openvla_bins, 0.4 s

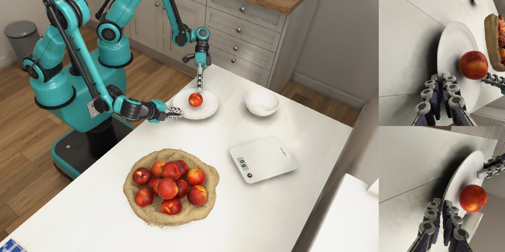R -44 -54 1283, 65 3 76, 43 -83 -34, 4. L 46 -171 1392, -6 99 -11, -13 -11 -98, 4. Camera 945, 3 -67 -74

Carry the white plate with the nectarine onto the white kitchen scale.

128 118 117 128 128 128 0 128 118 117 128 128 128 0
